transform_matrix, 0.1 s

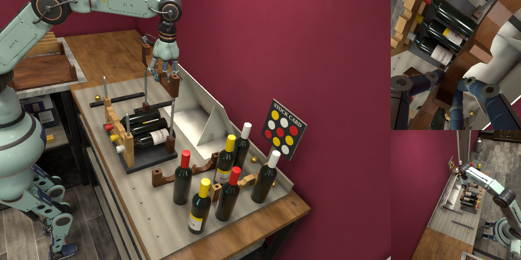R 533 -259 329, -3 4 -100, 100 5 -3, 12, tips 0 -25 146, 2 6 145, -8 6 143. Base. Camera 112 -1079 868, 45 61 -65, 85 -51 11
matrix: -0.045 0.998 -0.035 0.533 0.998 0.047 0.043 -0.259 0.045 -0.033 -0.998 0.329; gripper: 0.012; thumb: 0.000 -0.025 0.146; index: 0.002 0.006 0.145; middle: -0.008 0.006 0.143
base: 0.000 0.000 0.000

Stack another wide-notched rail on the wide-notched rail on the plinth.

matrix: -0.050 0.998 -0.029 0.532 0.998 0.051 0.046 -0.260 0.048 -0.027 -0.999 0.326; gripper: 0.028; thumb: 0.000 0.008 0.127; index: -0.030 -0.018 0.109; middle: 0.021 -0.012 0.115
